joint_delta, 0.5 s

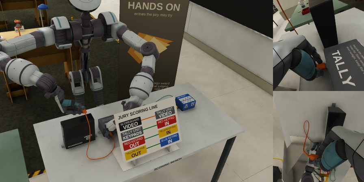R joints 104 70 -100 107 112 -49 147, 693 -262 311, 47 85 -22, -14 -18 -98, 0, tips 23 43 153, 25 71 155, 9 56 81. L joints 99 16 -123 68 -31 40 120, 710 -84 50, -21 -4 -98, -14 99 -1, 12, tips 20 -40 154, 30 -74 155, 6 -70 156. Torso joints 557. Base. Camera 1810 -551 1268, -70 41 -58, 47 88 6

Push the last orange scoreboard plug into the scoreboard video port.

R501500500500500500500499t501504499i501496499m500500500 L495495503484503512496488t504474491i499518493m501511495 B500500500
